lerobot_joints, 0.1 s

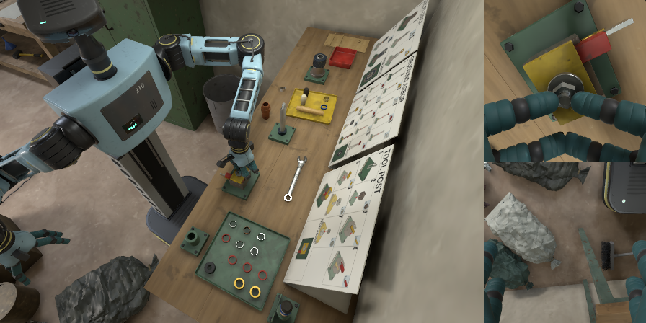R joints -64 26 89 140 -97 114 75, 123 -481 1017, 0 0 -100, 0 100 0, 112, tips 19 -66 131, 19 66 131, -19 66 131, -19 -66 131. L joints 89 35 -99 106 -94 81 -129, 432 93 936, 0 0 -100, -93 36 0, 8, tips 19 12 108, 19 -13 108, -19 -5 107, -19 5 107. Torso joints 730. Base. Camera 763 -299 1741, -36 43 -83, 84 54 -9
{"right_j1.pos": -64.0, "right_j2.pos": 26.1, "right_j3.pos": 88.7, "right_j4.pos": 140.3, "right_j5.pos": -97.4, "right_j6.pos": 114.5, "right_j7.pos": 75.1, "right_grip.pos": 100, "right_thumb_x.pos": 18.6, "right_thumb_y.pos": -66.0, "right_thumb_z.pos": 131.1, "right_index_x.pos": 18.6, "right_index_y.pos": 65.9, "right_index_z.pos": 131.1, "right_middle_x.pos": -18.6, "right_middle_y.pos": 65.9, "right_middle_z.pos": 131.1, "right_ring_x.pos": -18.6, "right_ring_y.pos": -65.9, "right_ring_z.pos": 131.1, "left_j1.pos": 88.6, "left_j2.pos": 34.9, "left_j3.pos": -99.3, "left_j4.pos": 106.4, "left_j5.pos": -94.1, "left_j6.pos": 80.5, "left_j7.pos": -129.5, "left_grip.pos": 7, "left_thumb_x.pos": 18.5, "left_thumb_y.pos": 11.7, "left_thumb_z.pos": 108.3, "left_index_x.pos": 18.6, "left_index_y.pos": -12.5, "left_index_z.pos": 108.3, "left_middle_x.pos": -18.6, "left_middle_y.pos": -4.9, "left_middle_z.pos": 107.0, "left_ring_x.pos": -18.6, "left_ring_y.pos": 5.0, "left_ring_z.pos": 107.0, "t1.pos": 730.3, "forward.pos": 0.0, "left.pos": 0.0, "turn_left.pos": 0.0}

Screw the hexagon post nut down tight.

{"right_j1.pos": -64.0, "right_j2.pos": 26.2, "right_j3.pos": 88.8, "right_j4.pos": 140.3, "right_j5.pos": -97.3, "right_j6.pos": 114.5, "right_j7.pos": 75.1, "right_grip.pos": 100, "right_thumb_x.pos": 18.6, "right_thumb_y.pos": -65.8, "right_thumb_z.pos": 131.2, "right_index_x.pos": 18.6, "right_index_y.pos": 65.7, "right_index_z.pos": 131.2, "right_middle_x.pos": -18.6, "right_middle_y.pos": 65.7, "right_middle_z.pos": 131.2, "right_ring_x.pos": -18.6, "right_ring_y.pos": -65.7, "right_ring_z.pos": 131.2, "left_j1.pos": 88.6, "left_j2.pos": 33.9, "left_j3.pos": -99.5, "left_j4.pos": 104.8, "left_j5.pos": -93.9, "left_j6.pos": 80.5, "left_j7.pos": -145.3, "left_grip.pos": 0, "left_thumb_x.pos": 18.5, "left_thumb_y.pos": 11.7, "left_thumb_z.pos": 107.8, "left_index_x.pos": 18.6, "left_index_y.pos": -12.0, "left_index_z.pos": 107.8, "left_middle_x.pos": -18.6, "left_middle_y.pos": -4.9, "left_middle_z.pos": 106.5, "left_ring_x.pos": -18.6, "left_ring_y.pos": 5.0, "left_ring_z.pos": 106.5, "t1.pos": 729.9, "forward.pos": -0.1, "left.pos": -0.2, "turn_left.pos": 0.0}
